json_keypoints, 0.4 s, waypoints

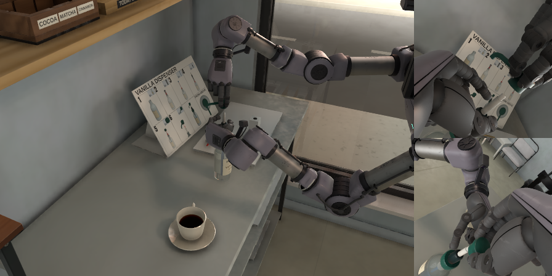R 642 10 1102, 0 1 -100, -18 98 1, 21, tips 15 28 124, 22 63 125, 5 65 125, -12 43 56, -28 40 51. L 641 25 1033, 0 -99 -17, -100 0 0, 12, tips 15 -27 124, 22 -65 125, 5 -44 74, -11 -41 66, -27 -38 59. Base. Camera 389 1059 1694, 24 -79 -57, -96 -29 0
{"right": {"points": [642.0, 8.7, 1222.4, 645.8, -9.8, 1102.2, 638.7, 30.1, 1102.7], "thumb": [15.2, 28.3, 124.3], "index": [21.9, 62.7, 125.0], "middle": [5.0, 65.0, 125.4], "ring": [-11.8, 42.8, 55.6], "little": [-27.8, 40.2, 50.5]}, "left": {"points": [641.5, 143.4, 1053.3, 625.2, 25.2, 1032.6, 657.4, 25.1, 1032.7], "thumb": [14.8, -27.2, 124.5], "index": [22.1, -65.3, 125.4], "middle": [5.0, -43.6, 74.4], "ring": [-11.3, -40.5, 66.1], "little": [-27.0, -37.5, 59.5]}, "base": [0.0, 0.0, 0.000]}

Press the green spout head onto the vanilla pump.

{"right": {"points": [638.3, 18.5, 1218.7, 641.0, 6.1, 1098.7, 635.7, 31.6, 1098.8], "thumb": [17.4, 55.4, 114.2], "index": [20.9, 51.0, 121.2], "middle": [5.0, 49.1, 118.4], "ring": [-11.6, 42.6, 55.6], "little": [-27.3, 39.4, 51.3]}, "left": {"points": [641.3, 143.1, 1053.1, 624.8, 24.9, 1032.4, 657.2, 24.8, 1032.5], "thumb": [14.7, -27.3, 124.5], "index": [22.2, -65.2, 125.4], "middle": [5.0, -43.6, 73.6], "ring": [-11.3, -40.7, 66.2], "little": [-27.0, -37.6, 59.9]}, "base": [0.0, -0.1, 0.000]}
